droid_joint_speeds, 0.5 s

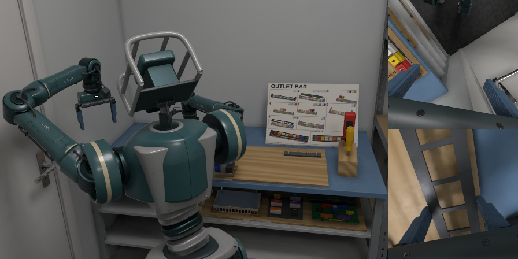R joints 78 40 -73 53 -103 92 -35, 594 -374 53, 0 0 -100, 73 -68 1, 75. L joints 128 30 -97 96 -56 99 -114, 404 103 315, 0 0 -100, 0 100 0, 110. Torso joints 382. Base. Camera -1005 458 836, 82 -44 -38, -49 -87 -6

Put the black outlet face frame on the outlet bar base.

[-0.08, 0.30, 0.06, 1.03, 0.10, 0.16, 0.71, 0.40, 0.00, 0.00, 0.00, 0.00, 0.00, 0.00, 0.00, 0.00, 0.000, 0.000, 0.000, 0.000]
